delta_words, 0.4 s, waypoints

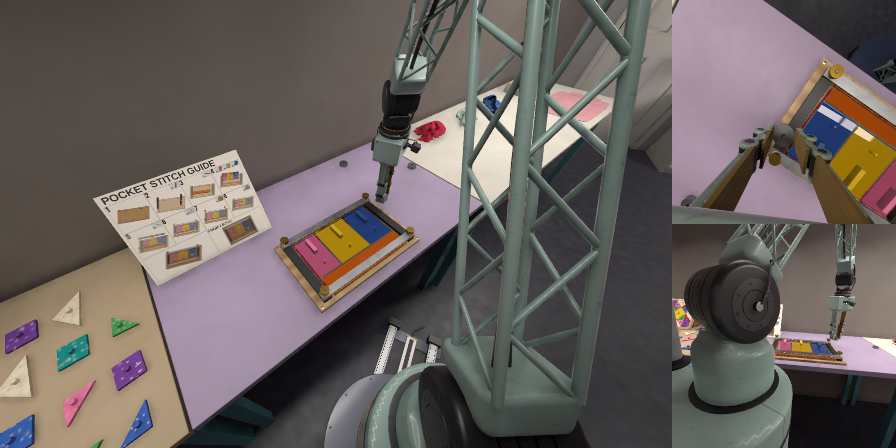R 175 594 699, 1 100 2, -44 2 -90, 41. Base. Head -13 48. Camera 705, 0 74 67, 100 0 0

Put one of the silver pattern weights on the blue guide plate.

R left 26 down 11 near 90 tipnear 1 close 9 B500500500
